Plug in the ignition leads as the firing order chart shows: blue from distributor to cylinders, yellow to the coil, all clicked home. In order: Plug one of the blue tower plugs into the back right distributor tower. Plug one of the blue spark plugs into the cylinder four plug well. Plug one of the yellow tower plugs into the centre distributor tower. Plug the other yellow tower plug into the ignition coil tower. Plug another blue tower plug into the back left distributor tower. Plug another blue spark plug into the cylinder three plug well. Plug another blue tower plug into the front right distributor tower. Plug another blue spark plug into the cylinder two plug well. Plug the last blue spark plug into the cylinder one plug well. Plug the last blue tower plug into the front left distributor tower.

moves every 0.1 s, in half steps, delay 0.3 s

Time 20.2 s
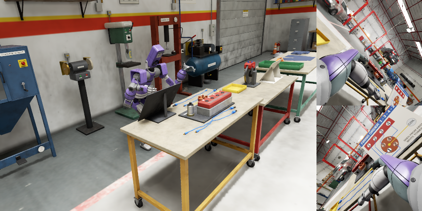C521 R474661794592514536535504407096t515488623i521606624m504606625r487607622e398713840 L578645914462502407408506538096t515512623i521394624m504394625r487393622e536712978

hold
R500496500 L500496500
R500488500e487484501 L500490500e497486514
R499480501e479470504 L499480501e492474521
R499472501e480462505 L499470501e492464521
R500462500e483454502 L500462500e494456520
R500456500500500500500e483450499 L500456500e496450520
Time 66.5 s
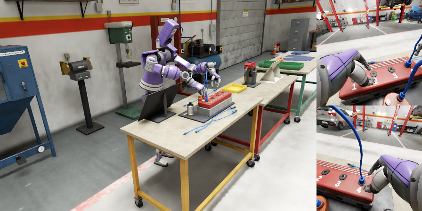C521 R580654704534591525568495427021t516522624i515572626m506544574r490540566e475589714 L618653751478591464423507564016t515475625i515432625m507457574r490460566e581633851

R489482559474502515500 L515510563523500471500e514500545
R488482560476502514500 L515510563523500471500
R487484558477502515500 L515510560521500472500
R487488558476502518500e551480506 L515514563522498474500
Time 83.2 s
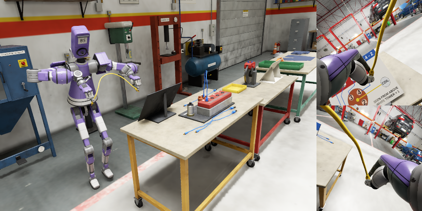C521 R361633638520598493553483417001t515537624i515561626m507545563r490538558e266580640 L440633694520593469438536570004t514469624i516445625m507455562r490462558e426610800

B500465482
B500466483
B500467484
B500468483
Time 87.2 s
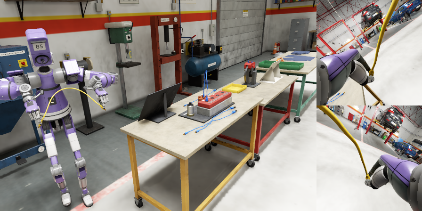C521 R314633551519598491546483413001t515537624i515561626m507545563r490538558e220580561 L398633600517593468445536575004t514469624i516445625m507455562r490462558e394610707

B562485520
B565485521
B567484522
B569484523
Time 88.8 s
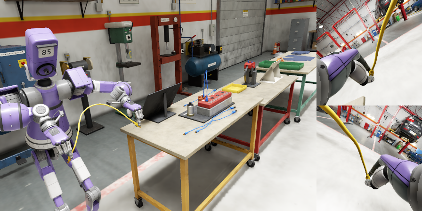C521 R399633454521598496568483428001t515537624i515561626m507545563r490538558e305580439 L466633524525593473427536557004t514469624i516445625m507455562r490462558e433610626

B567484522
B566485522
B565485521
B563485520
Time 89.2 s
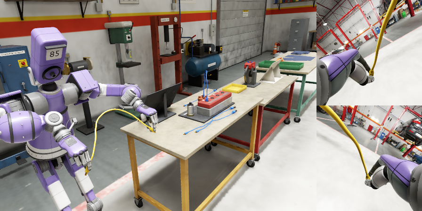C521 R421633436521598498572483433001t515537624i515561626m507545563r490538558e325580418 L484633509527593475423536553004t514469624i516445625m507455562r490462558e443610611

B563485520
B561485520
B558486519
B554487518
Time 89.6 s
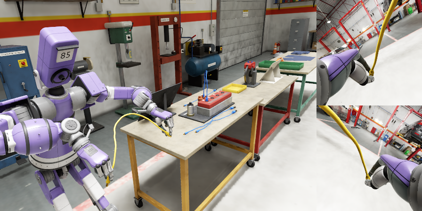C521 R448633416521598499577483438001t515537624i515561626m507545563r490538558e358580389 L506633494529593477420536547004t514469624i516445625m507455562r490462558e460610591

B551487517
B548488515
B545489514
B543490514
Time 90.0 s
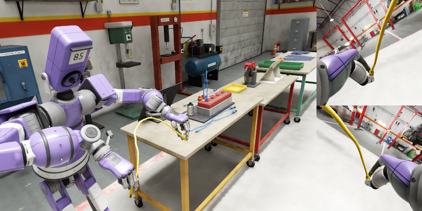C521 R471633402521598500580483442001t515537624i515561626m507545563r490538558e382580370 L525634484530593479417536543004t514469624i516445625m507455562r490462558e472610578

B539490513
B535491511
B532492511
B528493509
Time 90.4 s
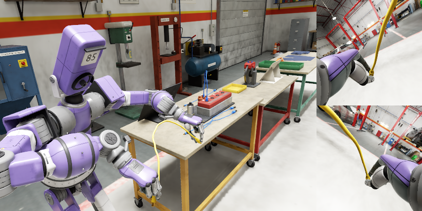C521 R489634392521598501582483446001t515537624i515561626m507545563r490538558e401580356 L539634476530593480415536539004t514469624i516445625m507455562r490462558e483610568

B526493508
B521495507
B518496506
B513496504
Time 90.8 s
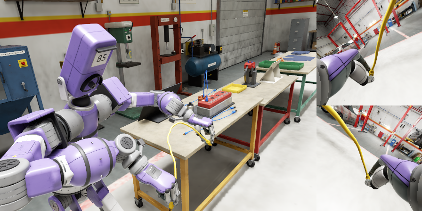C521 R501634386521598502584483448001t515537624i515561626m507545563r490538558e414580347 L548634471531593481414536537004t514469624i516445625m507455562r490462558e490610561

B509497503
B506499502
hold
B504499503
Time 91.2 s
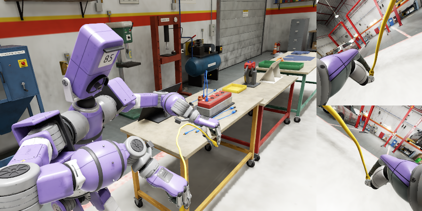C521 R507634384521598502585483449001t515537624i515561626m507545563r490538558e420580344 L553634469531593481414536536004t514469624i516445625m507455562r490462558e493610558

B508499507
B514498511
B520497515
B526497519
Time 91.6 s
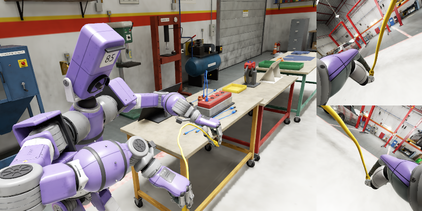C521 R509633384521598502585483450001t515537624i515561626m507545563r490538558e424580342 L554633470532593482413536534004t514469624i516445625m507455562r490462558e494610558

B531497523
B535496527
B540496531
B544495534
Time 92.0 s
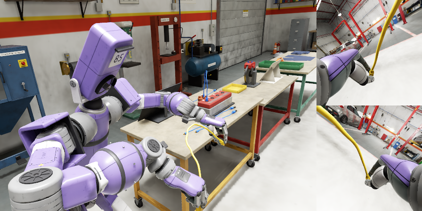C521 R523633383521598503588483455001t515537624i515561626m507545563r490538558e440580337 L563633472533593483412536530004t514469624i516445625m507455562r490462558e498610557

B549495537
B554495541
B557495543
B560495546
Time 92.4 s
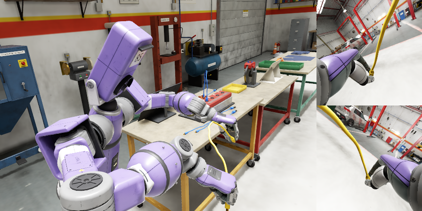C521 R544633385521598505591483463001t515537624i515561626m507545563r490538558e461580332 L576633477534593486409536522004t514469624i516445625m507455562r490462558e503610555

B563494549
B566494551
B567494551
B570494554
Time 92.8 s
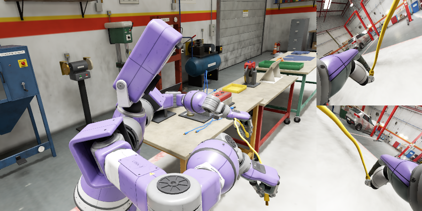C521 R580633392519598508596483478001t515537624i515561626m507545563r490538558e512580327 L598633488536593492407536507004t514469624i516445625m507455562r490462558e514610554

B571495554
B572495555
B572494555
B571494555
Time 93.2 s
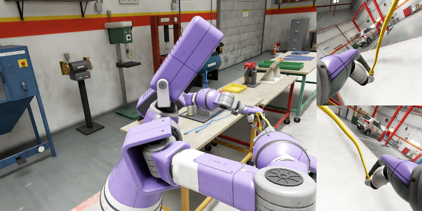C521 R617633406518598511598483494001t515537624i515561626m507545563r490538558e560580331 L619633503537593498407536492004t514469624i516445625m507455562r490462558e525610555

B573494556
B571494554
B569494553
B569494553
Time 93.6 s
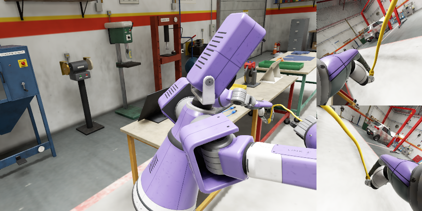C521 R652633427515598514598483511001t515537624i515561626m507545563r490538558e609580343 L637633523537593504410536476004t514469624i516445625m507455562r490462558e536610558

B567494551
B564494549
B561495547
B558495545
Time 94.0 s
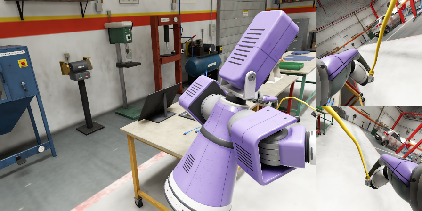C521 R682633451513598517595483527001t515537624i515561626m507545563r490538558e652580361 L652633543535593510415536462004t514469624i516445625m507455562r490462558e546610562

B555495542
B550495538
B546495535
B541496532
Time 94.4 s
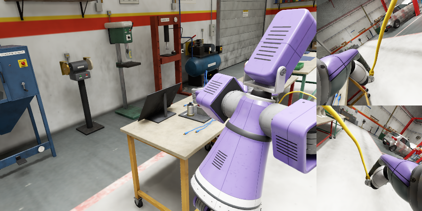C521 R701633473511598518591483538001t515537624i515561626m507545563r490538558e679580377 L660633561534593514420536452004t514469624i516445625m507455562r490462558e552610565

B536496529
B532496525
B527497520
B521498516
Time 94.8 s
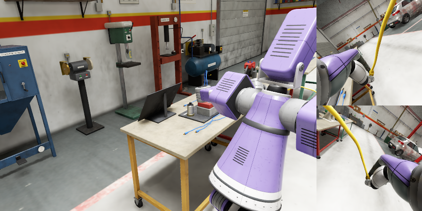C521 R717633496509598519586483548001t515537624i515561626m507545563r490538558e709580401 L666634578532593518426536443004t514469624i516445625m507455562r490462558e558610571

B515498512
B509499507
B504499503
hold
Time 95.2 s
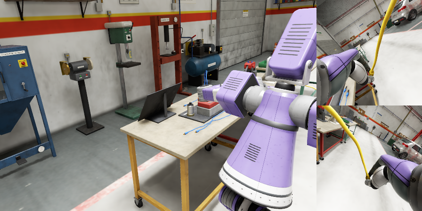C521 R723634507507598519583483553001t515537624i515561626m507545563r490538558e720580411 L668634586531593520429536439004t514469624i516445625m507455562r490462558e561610573

hold
hold
hold
hold
